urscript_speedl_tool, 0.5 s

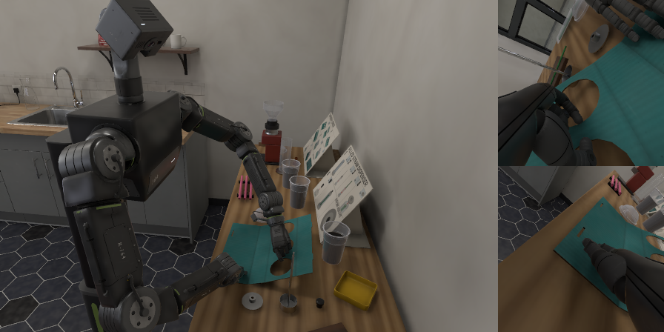R -46 816 752, 1 100 -3, 17 3 98, 27, tips 47 87 63, 23 121 81, 4 131 83, -15 121 82, -33 100 76. L 134 766 854, 32 95 -5, 1 5 100, 11, tips 12 -22 93, 15 -53 92, 5 -38 52, -9 -35 47, -18 -35 43. Base. Camera 808, 1 43 90, 100 -2 0

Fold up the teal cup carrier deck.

speedl(in_tool([0.001, 0.001, -0.001, 0.00, 0.00, 0.00]), a=5) # right
rq_move(219) # right
set_thumb([0.000, 0.000, 0.000]) # right
set_index([0.000, 0.000, 0.000]) # right
set_middle([-0.002, -0.009, 0.004]) # right
set_ring([0.000, 0.000, 0.000]) # right
set_little([0.000, 0.000, 0.000]) # right
speedl(in_tool([0.030, 0.003, -0.092, 0.11, -0.66, 0.00]), a=5) # left
rq_move(255) # left
set_thumb([0.000, -0.002, -0.004]) # left
set_index([0.000, 0.000, 0.000]) # left
set_middle([0.000, 0.000, 0.000]) # left
set_ring([0.000, -0.002, -0.002]) # left
set_little([0.000, 0.000, 0.000]) # left
set_base([0.000, 0.001, 0.000])
